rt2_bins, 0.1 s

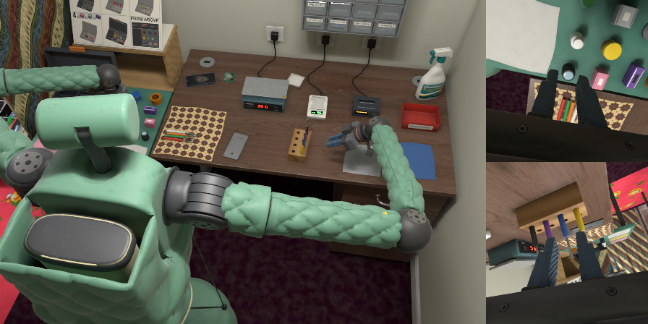R 635 -560 295, 10 75 -65, -97 22 10, 23. L 624 288 333, 0 0 -100, 100 0 0, 23. Base. Camera -483 -491 1673, 57 15 -81, 19 -98 -5

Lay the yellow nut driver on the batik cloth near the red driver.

0 128 133 124 131 126 136 202 128 128 128 128 128 128 202 128 128 128
